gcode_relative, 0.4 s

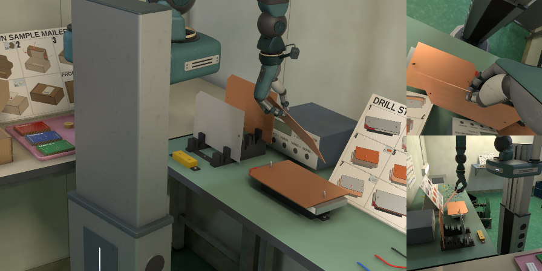R 358 -130 239, 56 -34 -76, -64 41 -65, 0, tips 15 43 124, 22 52 125, 4 54 125. Base. Camera -1028 -1142 849, 67 63 -38, 70 -72 5

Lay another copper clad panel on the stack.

G91 G1 X-19.6 Y-46.1 Z-54.9 A-5.2 B-12.6 C-7.3 S0.0
M100 (thumb) 1.2 -0.2 0.3
